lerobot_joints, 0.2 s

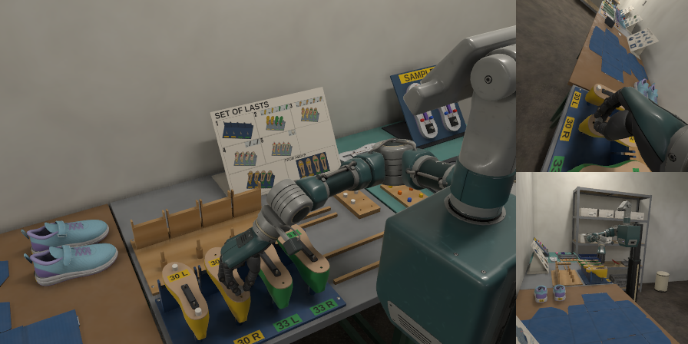R joints 73 15 -86 112 55 -63 32, 398 190 142, 0 2 -100, 39 92 2, 4, tips 15 37 125, 23 55 126, 6 57 125, -10 43 56, -22 42 51. Torso joints 714. Base. Camera -223 546 880, 71 -46 -53, -56 -83 -3
{"j1.pos": 72.9, "j2.pos": 15.0, "j3.pos": -85.7, "j4.pos": 111.9, "j5.pos": 55.4, "j6.pos": -62.5, "j7.pos": 32.2, "grip.pos": 5, "thumb_x.pos": 15.3, "thumb_y.pos": 36.7, "thumb_z.pos": 124.5, "index_x.pos": 23.4, "index_y.pos": 55.3, "index_z.pos": 125.8, "middle_x.pos": 6.2, "middle_y.pos": 57.0, "middle_z.pos": 125.4, "ring_x.pos": -10.0, "ring_y.pos": 43.0, "ring_z.pos": 56.0, "little_x.pos": -22.0, "little_y.pos": 42.0, "little_z.pos": 50.8, "t1.pos": 714.2, "forward.pos": 0.0, "left.pos": 0.0, "turn_left.pos": 0.0}

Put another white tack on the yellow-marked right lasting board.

{"j1.pos": 72.8, "j2.pos": 14.8, "j3.pos": -85.9, "j4.pos": 111.1, "j5.pos": 56.1, "j6.pos": -62.2, "j7.pos": 31.2, "grip.pos": 0, "thumb_x.pos": 14.3, "thumb_y.pos": 47.7, "thumb_z.pos": 120.5, "index_x.pos": 22.1, "index_y.pos": 49.4, "index_z.pos": 123.8, "middle_x.pos": 5.9, "middle_y.pos": 50.4, "middle_z.pos": 122.5, "ring_x.pos": -10.1, "ring_y.pos": 43.3, "ring_z.pos": 56.0, "little_x.pos": -21.6, "little_y.pos": 42.0, "little_z.pos": 50.7, "t1.pos": 714.2, "forward.pos": 0.0, "left.pos": 0.0, "turn_left.pos": 0.0}
